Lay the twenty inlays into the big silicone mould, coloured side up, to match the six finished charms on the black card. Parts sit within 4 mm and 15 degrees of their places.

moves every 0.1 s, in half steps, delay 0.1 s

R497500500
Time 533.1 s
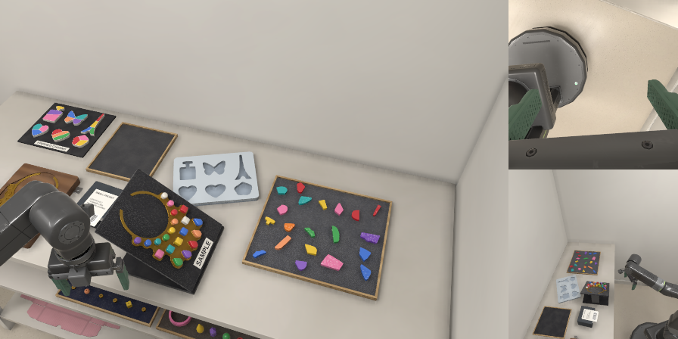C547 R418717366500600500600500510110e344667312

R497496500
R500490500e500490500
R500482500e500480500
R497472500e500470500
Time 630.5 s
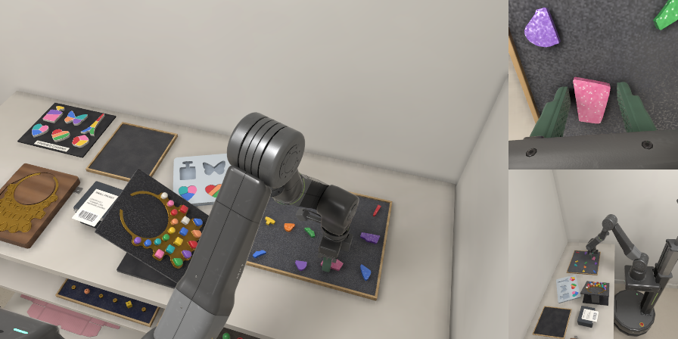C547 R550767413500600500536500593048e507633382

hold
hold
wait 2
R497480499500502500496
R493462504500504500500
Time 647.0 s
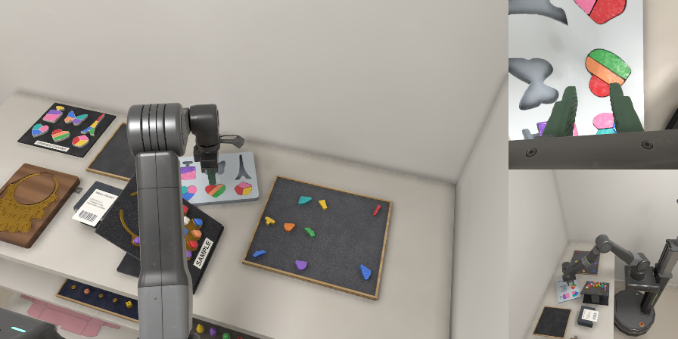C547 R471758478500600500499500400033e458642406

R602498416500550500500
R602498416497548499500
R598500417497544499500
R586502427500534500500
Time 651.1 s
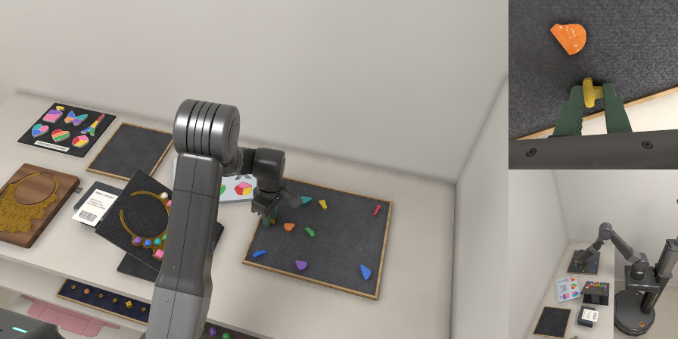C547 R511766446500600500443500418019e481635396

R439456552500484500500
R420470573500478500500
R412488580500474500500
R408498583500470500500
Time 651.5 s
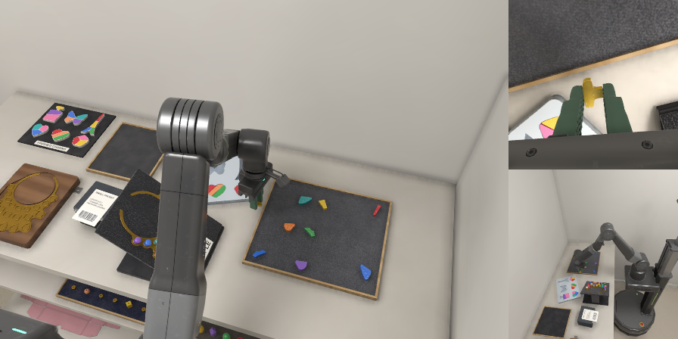C547 R499757456500600500452500412019e473633396

R408500581500468500500
R408500581503466501500
R408498583503466501500
R408498583501468502500
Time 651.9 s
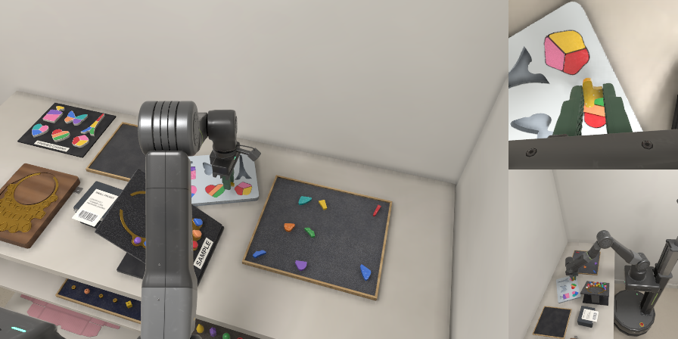C547 R479757475501600499475500403019e462641405

R408500581500470500500
R410500580500472500500
R413504579503474501500
R430518564503482501500
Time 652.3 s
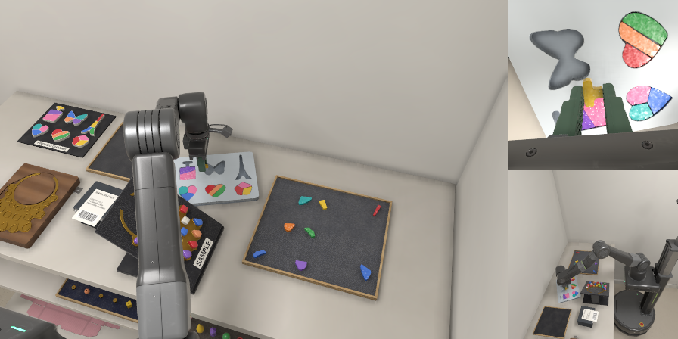C547 R460757491501600499496499400019e451653413

R449530545501488502500
R474532523
R492526507
R502512499
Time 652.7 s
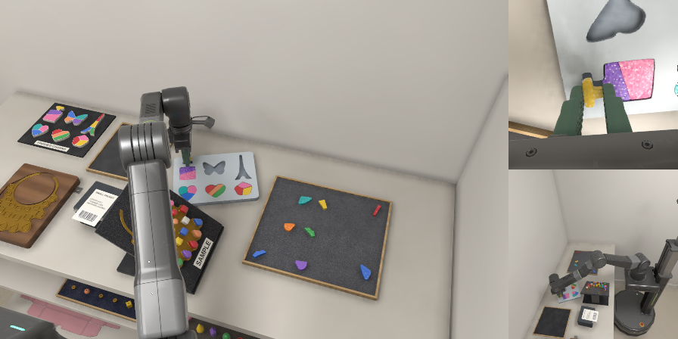C547 R446763504500600499509499400019e445667420

hold
hold
hold
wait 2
R503498495
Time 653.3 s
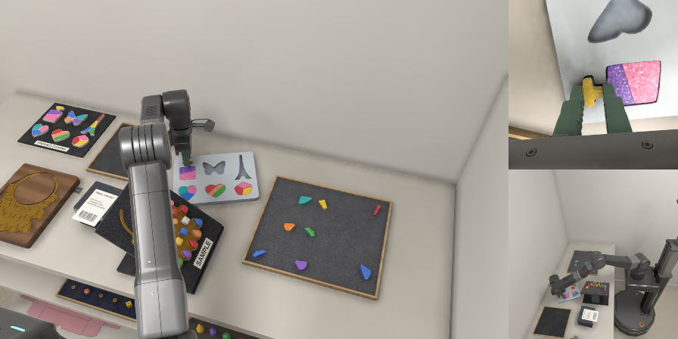C547 R446765505500600499508499400019e445668420

hold
hold
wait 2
R501496497
hold
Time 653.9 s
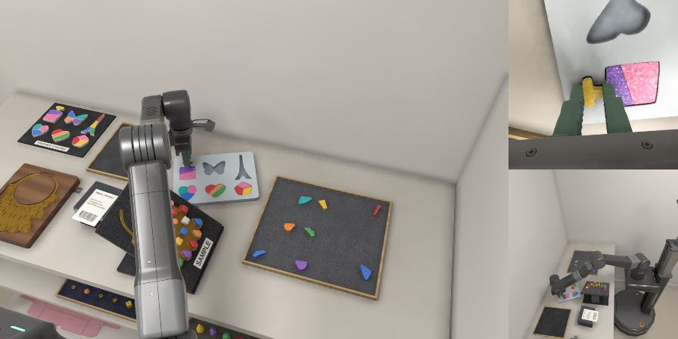C547 R446765504500600499508499400019e445668420

hold
hold
R501506497
R501510497
R501508497
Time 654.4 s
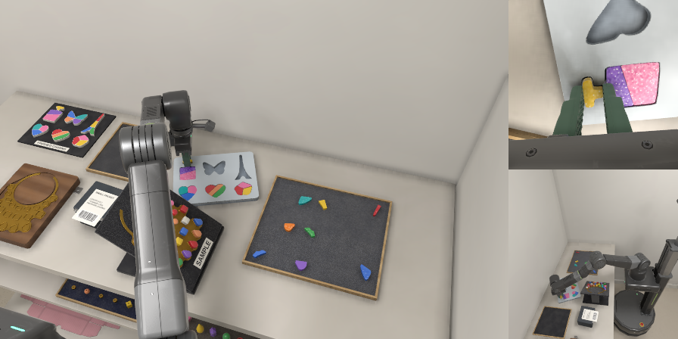C547 R446766504500600499508499400019e445668420

hold
R502498499
hold
R501496497500500500510
R501498497500500500509
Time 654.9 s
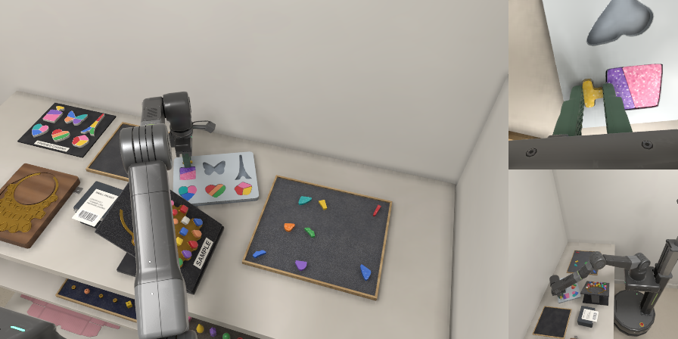C547 R446767504500600499508499400019e445669420

hold
hold
hold
hold
hold
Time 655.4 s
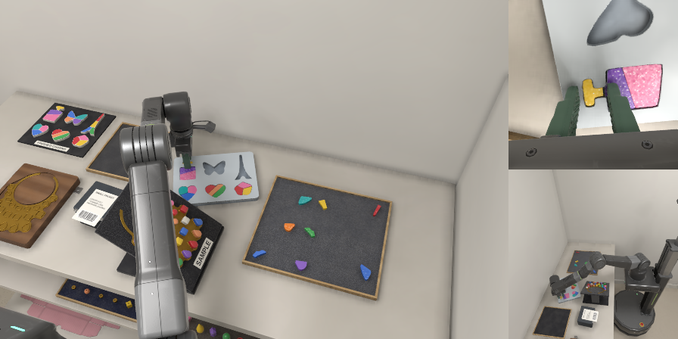C547 R446767504500600499508499400028e445669421

hold
R503478497500500500510
R510460493500498500500
R547456477502494499500
R588466460500492500500
R614478450500490500500
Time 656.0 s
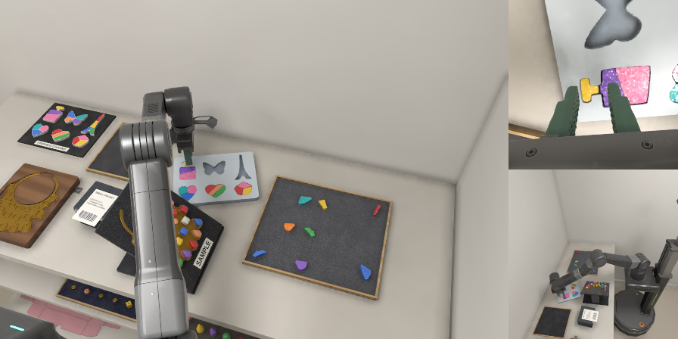C547 R451761502500600500511500401038e447663418

R621492446500486500500
R621498446500484500500
R621498446500484500500
R621498446500484500500
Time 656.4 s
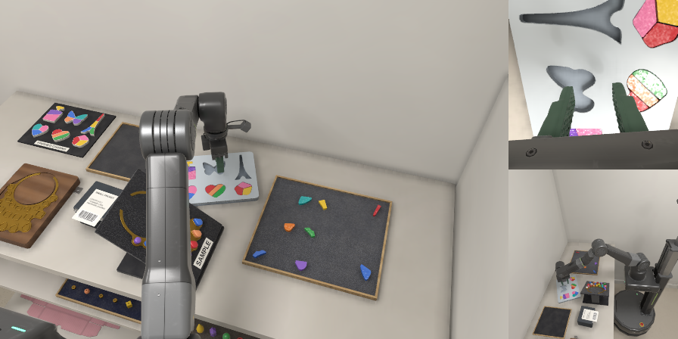C547 R476758491500600500520500402038e461652413

R621498446500482500500
R623498445499482498500
R623498445499484498500
R620498446500486500500
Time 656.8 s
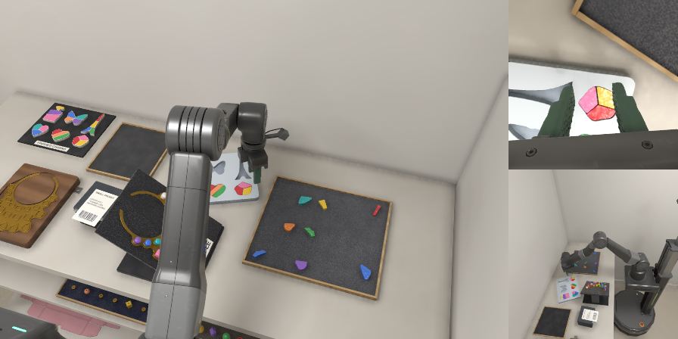C547 R504758480500600500533500406038e476647408

R616498450500486500500
R603500454499490498500
R582504462499494498500
R553506475500496500500
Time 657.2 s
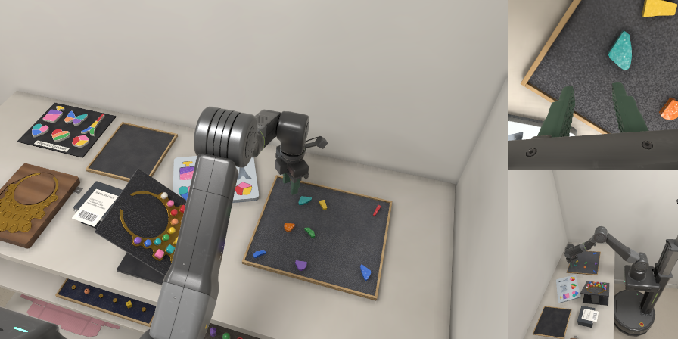C547 R529758469500600500542500409038e490646404

R529508487
R510506493
hold
hold
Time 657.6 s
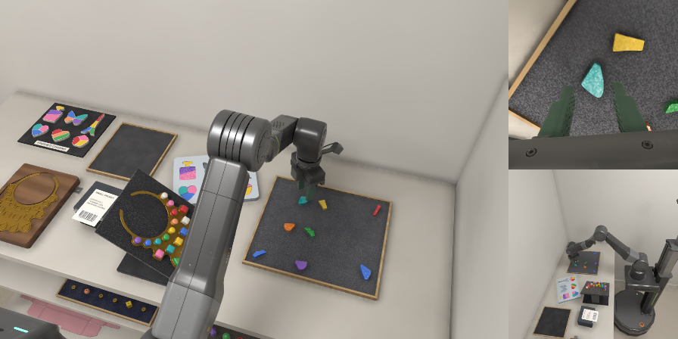C547 R537760465499600500544500410038e495647403

hold
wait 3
R498500501
hold
R497498499
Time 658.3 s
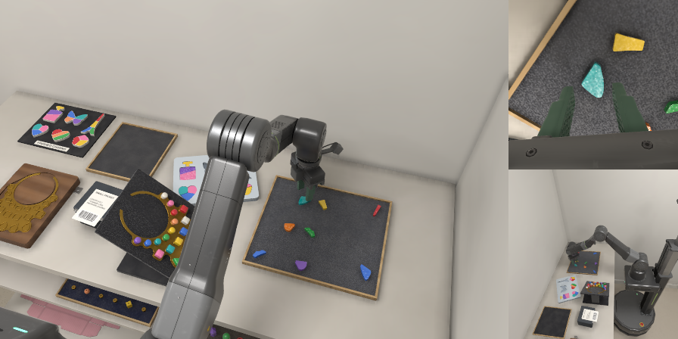C547 R537760466500600500544500410038e495647403

hold
hold
R499506498
R499516498
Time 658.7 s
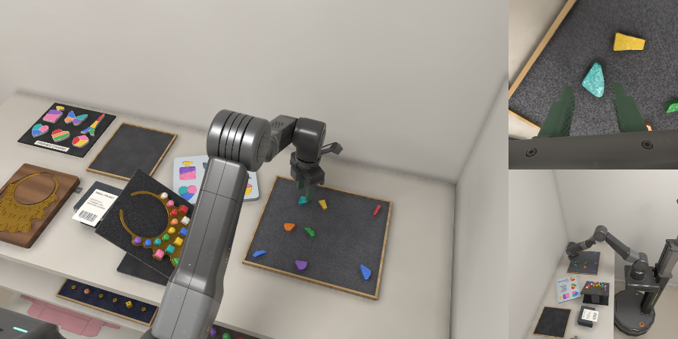C547 R537760466500600500544500410038e495647403

R499524498500498500500
R499528498
R497522499
R497514499
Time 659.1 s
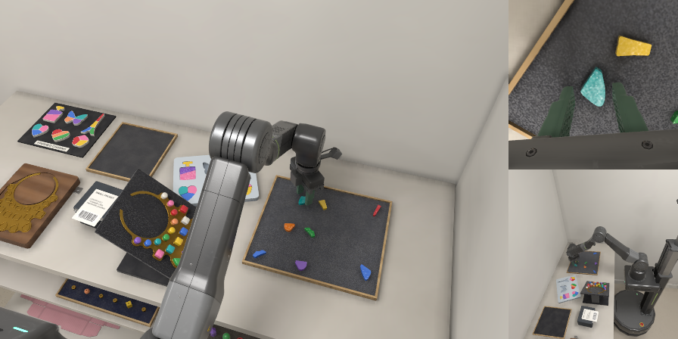C547 R537765466500600500545500411038e495650405

hold
R499500498
R499498498502500499484
hold
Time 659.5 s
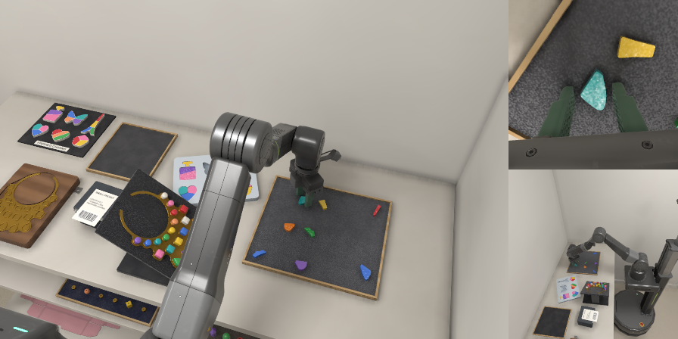C547 R537767466500600500545500411038e496651406

hold
hold
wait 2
R499498498500500500496
hold
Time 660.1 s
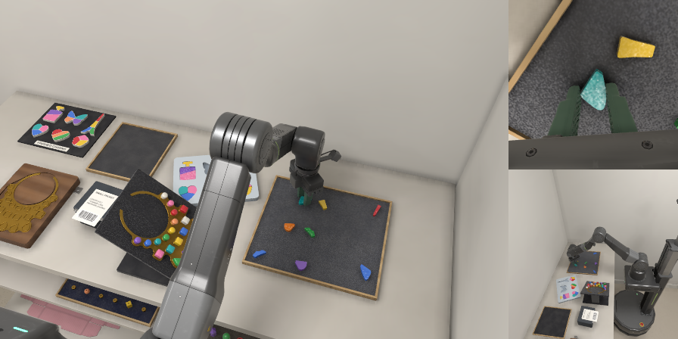C547 R537767466500600500545500411026e496651406

hold
R497480499500498500500
R494462502500490500500
R473454513500462500500
R451460525499434498500
R440472531499420498500
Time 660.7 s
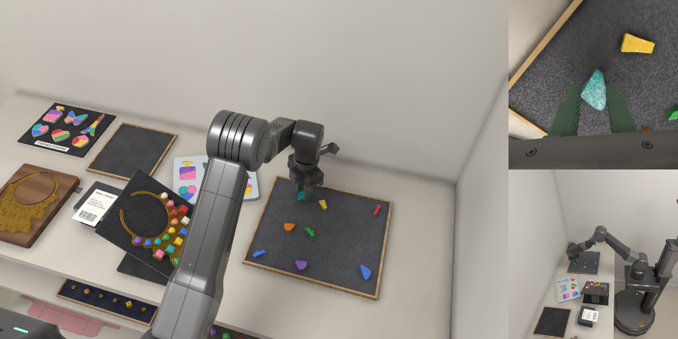C547 R535761467500600500556501417025e493647404

R439488531500416500500
R442496530500414500500
R446498529500414500500
R449498526500414500500
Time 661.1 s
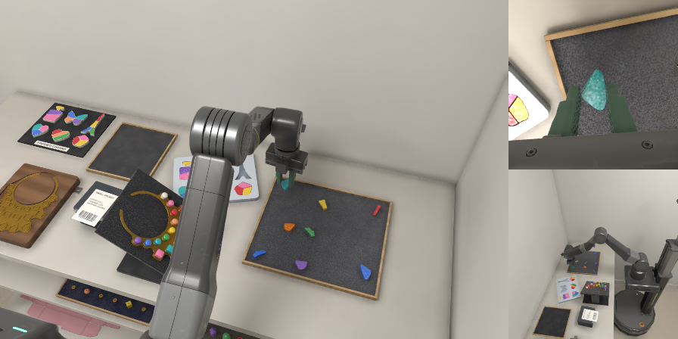C547 R522757474501600500594500467025e486647406

R451498525500414500500
R453498525500414500500
R453498525500414500500
R453498525500414500500
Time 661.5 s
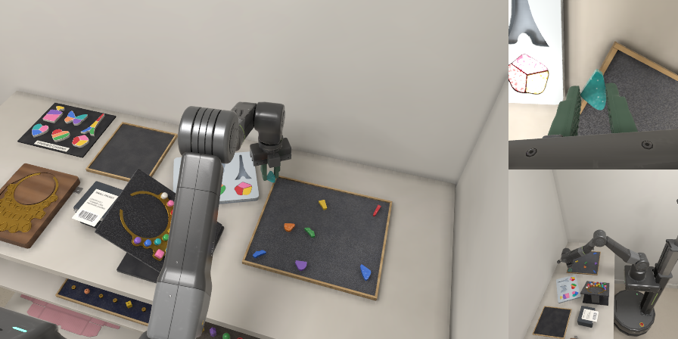C547 R511757480500600500595500532025e480648409

R455498524500414500500
R455500522500414500500
R453500523500414500500
R451498525500414500500
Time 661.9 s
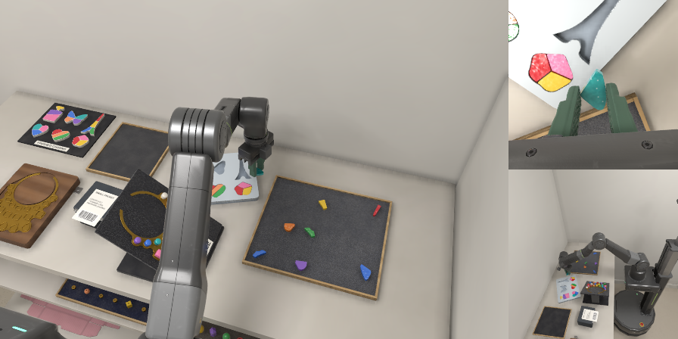C547 R501757486501600500555500584025e474650411

R451498525500414500500
R450498528501414502500
R446500529501414502500
R442500530500416500500
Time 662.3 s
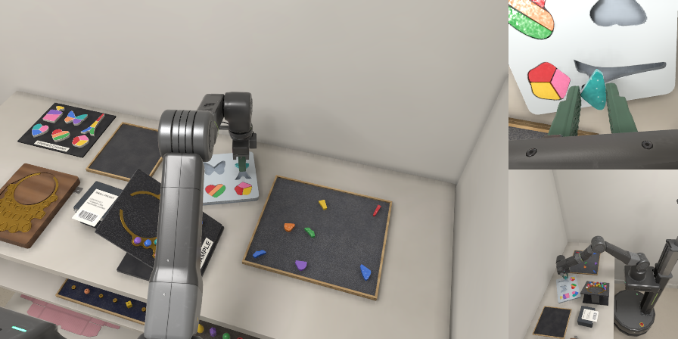C547 R490757492500600500492500600025e468654414

R439504531500418500500
R442518530500430500500
R451530525503448501500
R473532513503472501500
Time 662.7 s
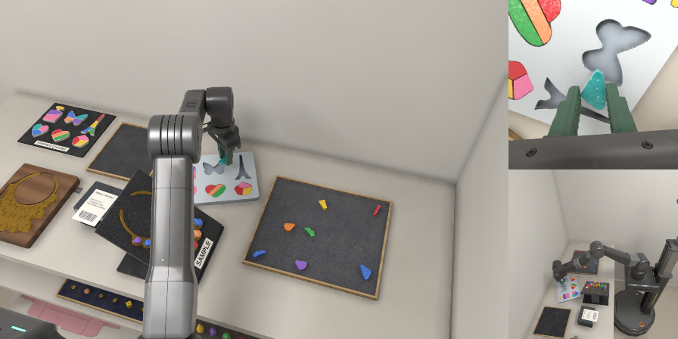C547 R477759500501600499437501577025e461660418

R492524502500490500500
R501512497
hold
hold
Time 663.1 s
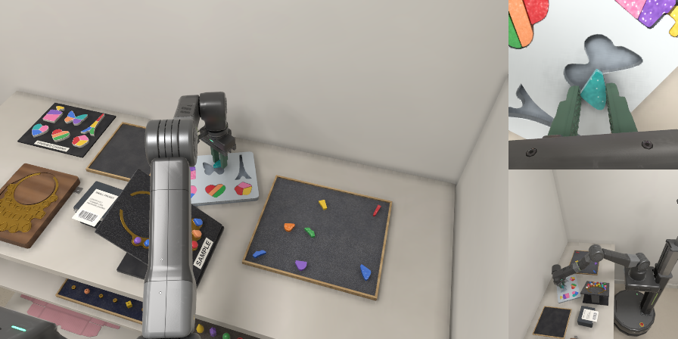C547 R473765502500600500427501568025e459664420

hold
hold
hold
R503498497
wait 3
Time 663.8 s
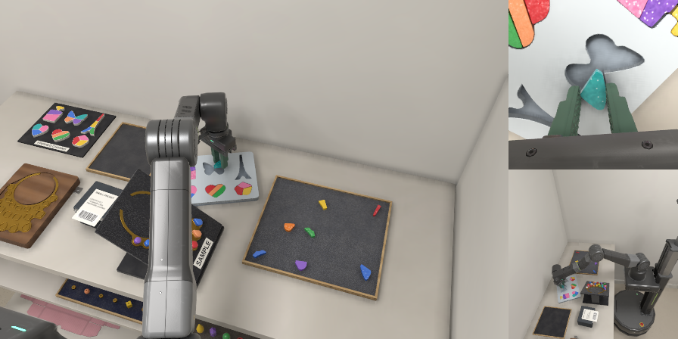C547 R473765501500600500427501568025e459664420

R502506499
R502512499
R503508501
R503500503
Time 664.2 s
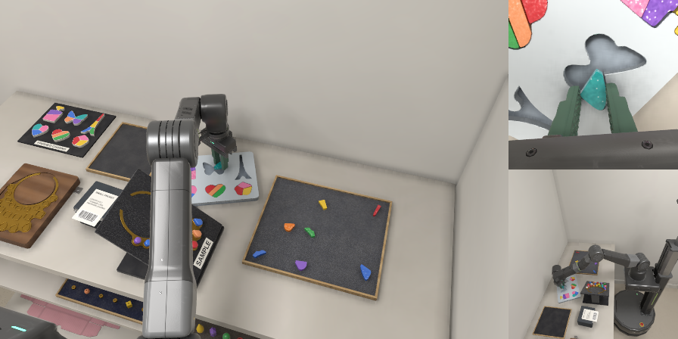C547 R473767502500600500427501568025e459665420

hold
hold
R502496499500500500510
R501496497500500500509
hold
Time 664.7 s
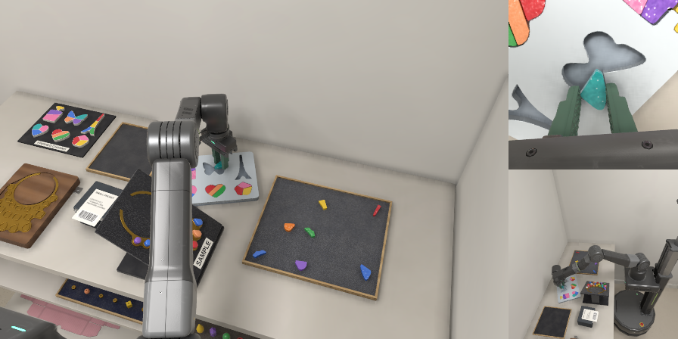C547 R473767502500600499427501568025e459666421

hold
hold
hold
hold
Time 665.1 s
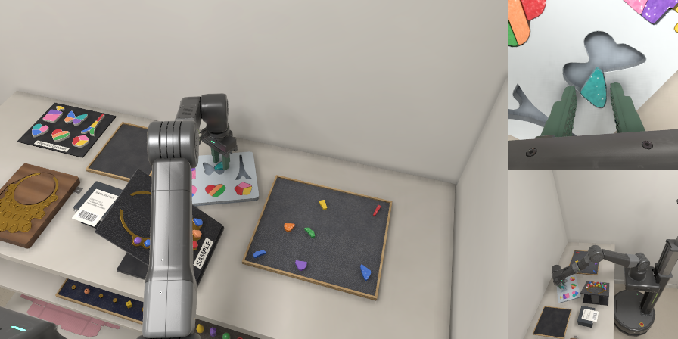C547 R474767502500600499427501568034e459666421

hold
R501480497
R508464491502504499503
R532458461502514499500
R559464427500524500500
R574476408500534500500
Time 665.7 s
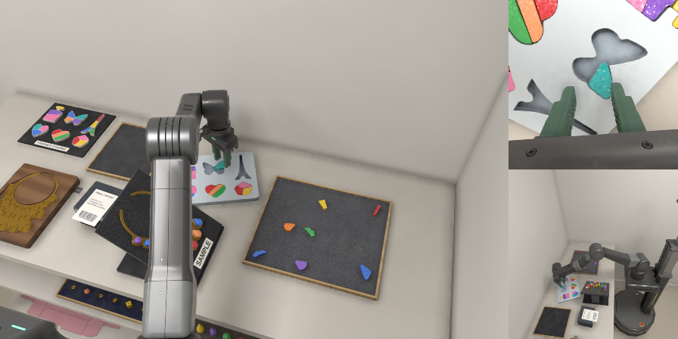C547 R476761499501600500430500572037e461660417

R579492402500540500500
R580498400498544501500
R580498400498548501500
R580498400500548500500
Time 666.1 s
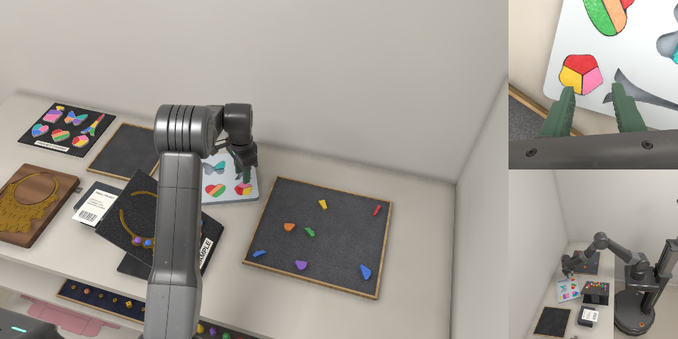C547 R494758478500600500454500589037e470644407

R580498400500548500500
R581498402500544500500
R577500405500538500500
R568502414500530500500
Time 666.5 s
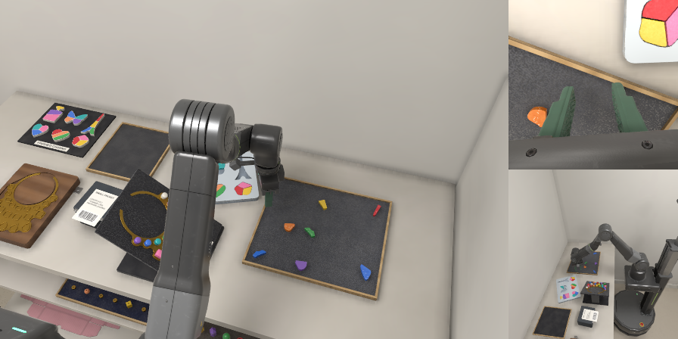C547 R511758456500600500489499599037e480635397

R554502431497522499500
R536506455497512499500
R518510476500506500500
R507506487
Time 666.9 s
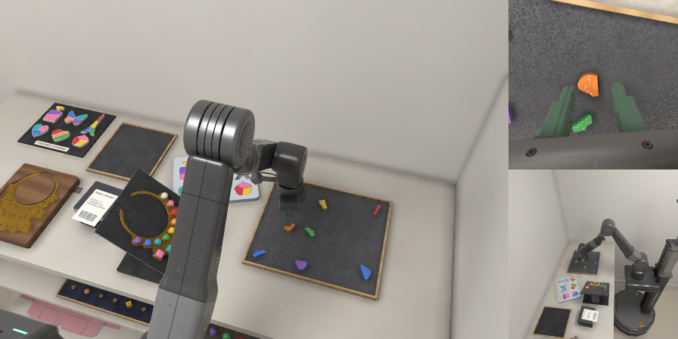C547 R524759442500600500507500600037e488632391

R501500496
hold
hold
hold
hold
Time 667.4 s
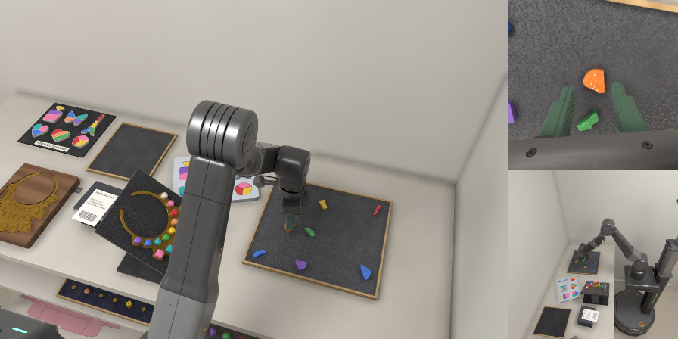C547 R525760440500600500508500600037e489632391

R498500501
R496500501
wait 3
R499506498
R499514498
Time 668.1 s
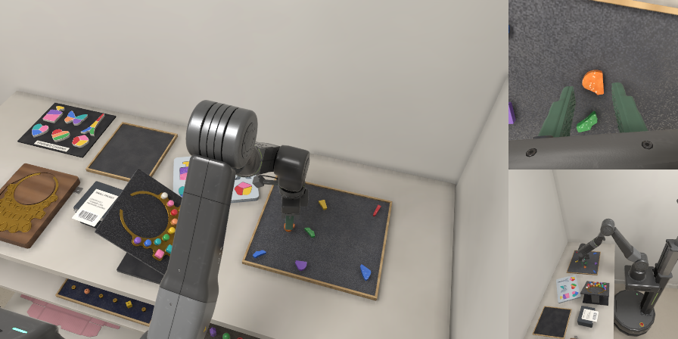C547 R524760440500600500508500600037e488632391

R499522498
R499526498
R499522496
R499514498
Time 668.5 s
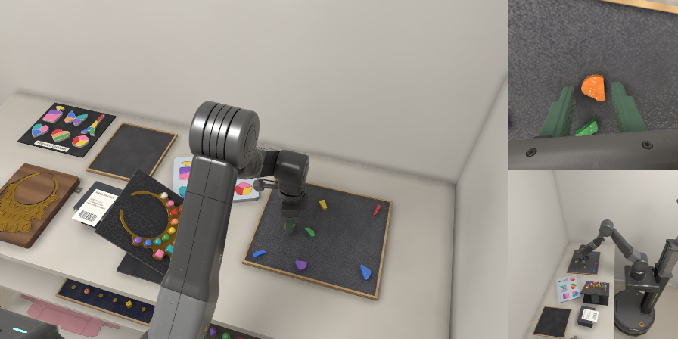C547 R524764440500600500508500600037e489634394

R499506498
hold
hold
R499498498500500500483
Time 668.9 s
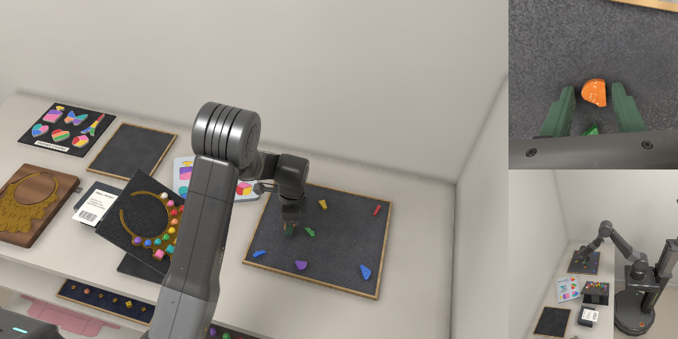C547 R524767440500600500508500600037e490636395

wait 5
R499498498500500500496
hold
hold
R498482501
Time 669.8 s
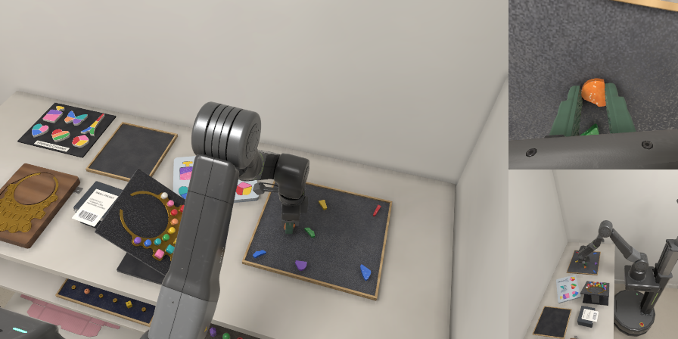C547 R525767440500600500508500600023e490636395

R493464504
R470454524499498498500
R446456548500496500500
R426470567500496500500
